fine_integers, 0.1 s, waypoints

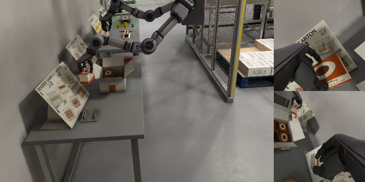R 708 -75 340, 4 11 -99, 48 87 12, 18, tips 15 30 124, 22 63 126, 5 63 125, -11 40 66, -27 38 59. L 625 557 229, 0 1 -100, -98 -20 0, 33, tips 13 -13 124, 23 -78 125, 5 -45 63, -12 -42 56, -28 -40 51. Base. Camera -112 1864 814, 26 -85 -46, -96 -26 -7
70780,-7477,34039,7733,30234,1842,1760,1460,3028,12402,2187,6301,12551,500,6276,12530,-1134,4039,6586,-2710,3784,5925,62547,55742,22899,-24276,19829,31,3287,1312,-1325,12442,2327,-7767,12526,500,-4457,6301,-1170,-4218,5637,-2767,-3985,5142,0,0,0

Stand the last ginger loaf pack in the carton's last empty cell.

70753,-7532,33942,7753,30292,1659,1811,1454,3038,12402,2193,6305,12550,500,6354,12515,-1155,4044,6540,-2740,3787,5880,60840,51749,23947,-24179,20037,-56,1781,2021,-5236,11332,2028,-4033,11227,500,-4408,6367,-1147,-4129,5702,-2746,-3992,5136,40,2,3
